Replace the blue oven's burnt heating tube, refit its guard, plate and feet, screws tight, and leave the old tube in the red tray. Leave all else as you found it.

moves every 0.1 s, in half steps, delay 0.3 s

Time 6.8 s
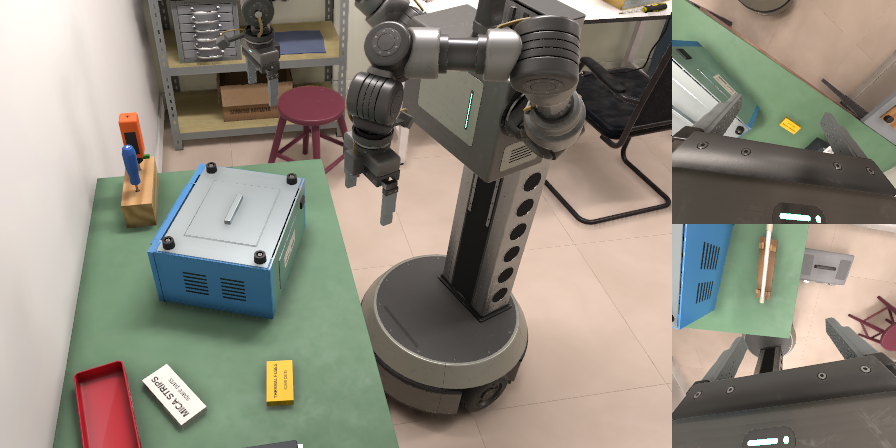C542 R453702586500600500449500586110e470624645 L513688467500600500551500414110e577615470

hold
R500496500 L500496500
R500488500e500490500 L500488500e500490500
R500478500e500476500 L500478500e500476500
R500466500e500464500 L500466500e501464498
R502456501e500456500 L502454501e500456500
R502444501e502450501 L502444501e501450503
R500440500e503448499 L500442500e500448504
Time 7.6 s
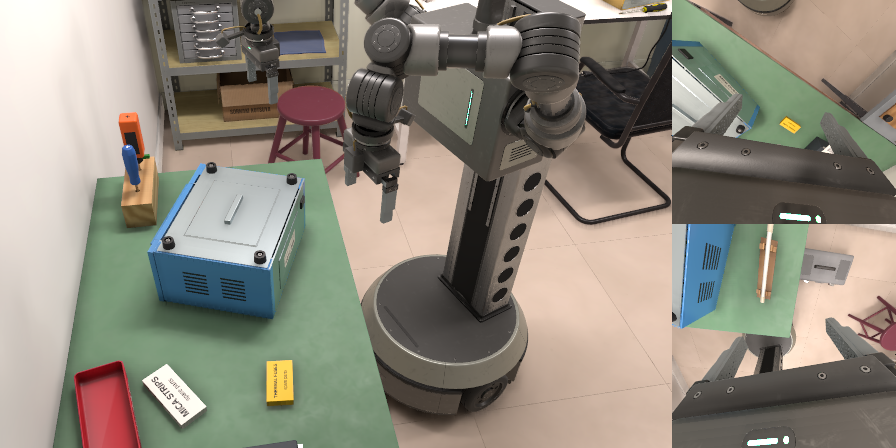C542 R453699586500600500449500586110e470620645 L513685467500600500551500414110e577611470

R500446500e503450499 L500448500e501450503
R500454500e500452500 L500452500e499452502
R500456500e500454500 L500454500e500452500
R500452500e500452500 L500452500e500452500
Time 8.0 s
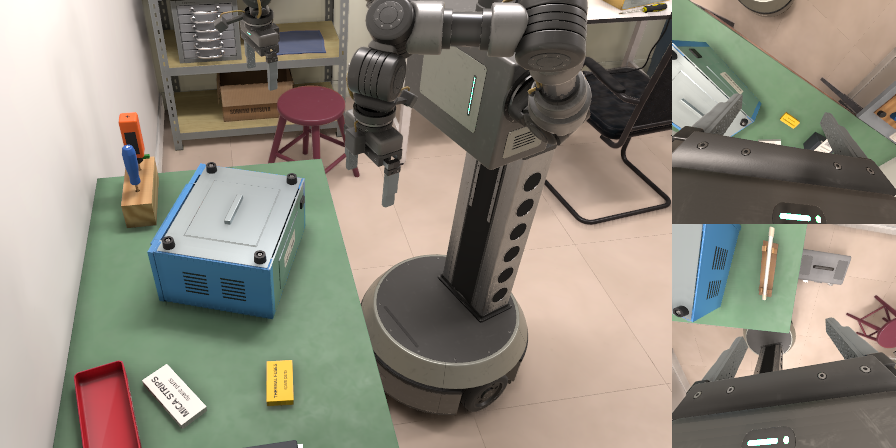C542 R453689586500600500449500586110e471610645 L513675467500600500551500414110e577601470

R502450501e500452500 L500452500e500452500
R502450501e500452500 L502450501e500452500
R500454500e500454500 L502454501e501454498
R500454500e500454500 L500454500e500454500
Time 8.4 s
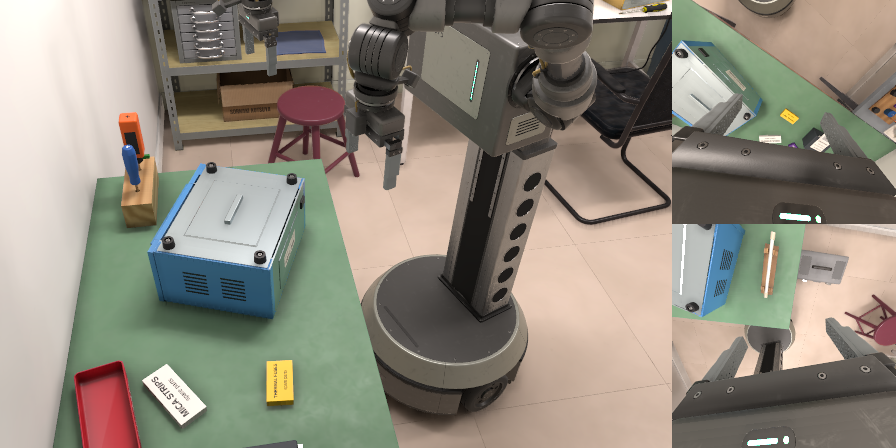C542 R453680586500600500449500586110e471601645 L513666467500600500551500414110e577592471

R500454500e500454500 L500454500e500454500
R500454500e500454500 L500452500e500454500
R500454500e500454500 L500454500e500454500
R500456500e500454500 L500456500e500454500
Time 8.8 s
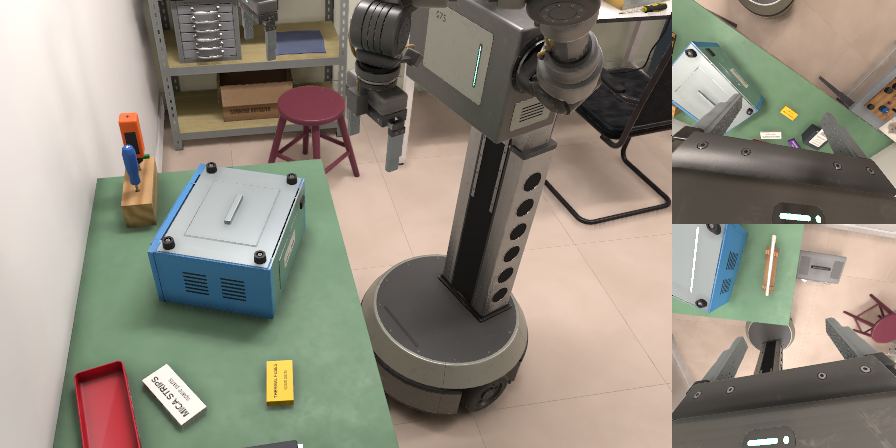C542 R453670586500600500449500586110e471592645 L513656467500600500551500414110e577583471

R500456500e500456500 L500456500e500456500
R500456500e500456500 L500456500e501456498
R500454500e499456502 L500456500e501456498
R502456501e499454502 L500456500e501454498
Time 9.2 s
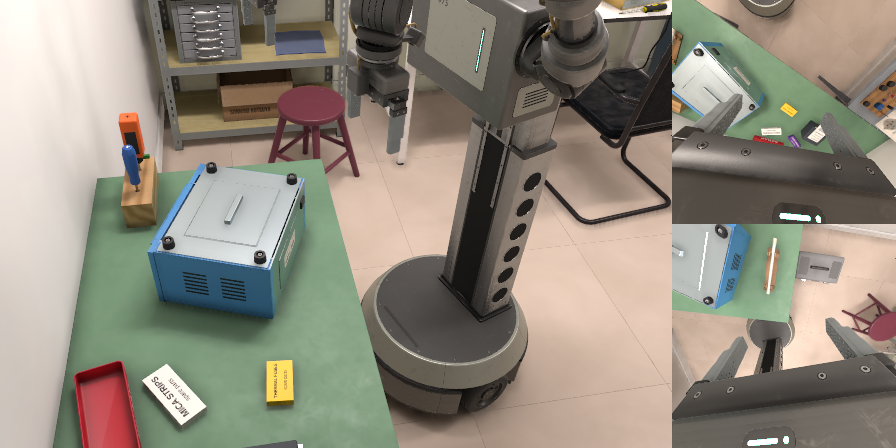C542 R453662586500600500449500586110e471583645 L513648467500600500551500414110e577574471

R502462501e497456501 L502460501e500456496
R502472501e496466500 L502472501e499464493
R500484500e496482500 L500484500e500480496
Re498494499
